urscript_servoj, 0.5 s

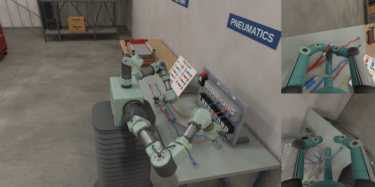R joints 145 85 -119 124 -124 94 10, 450 -432 328, 61 0 -79, -79 0 -61, 32, tips 0 -24 146, 21 12 147, -20 12 147. L joints 95 33 -134 113 133 -124 56, 344 358 57, -31 70 -64, -26 58 77, 9, tips 0 10 142, 13 -4 144, -13 -4 144. Torso joints 405. Base. Camera -152 -1137 1112, 20 83 -52, 98 -21 4
servoj([2.5293, 1.4862, -2.0787, 2.1605, -2.1646, 1.6493, 0.1811]) # right
rq_move(198) # right
set_thumb([0.000, -0.024, 0.146]) # right
set_index([0.021, 0.012, 0.147]) # right
set_middle([-0.020, 0.012, 0.147]) # right
servoj([1.6656, 0.5839, -2.3317, 1.9702, 2.3147, -2.1662, 0.9804]) # left
rq_move(238) # left
set_thumb([0.000, 0.010, 0.142]) # left
set_index([0.013, -0.004, 0.144]) # left
set_middle([-0.013, -0.004, 0.144]) # left
set_torso([0.405])
set_base([0.000, 0.000, 0.0000])

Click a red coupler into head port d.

servoj([2.5286, 1.4879, -2.0793, 2.1605, -2.1651, 1.6482, 0.1803]) # right
rq_move(199) # right
set_thumb([0.000, -0.024, 0.147]) # right
servoj([1.7744, 0.5150, -2.3172, 2.0182, 2.4213, -2.2194, 0.9801]) # left
rq_move(255) # left
set_thumb([0.000, 0.007, 0.141]) # left
set_index([-0.003, -0.001, 0.136]) # left
set_middle([0.003, 0.000, 0.136]) # left
set_base([0.000, 0.000, 0.0001])
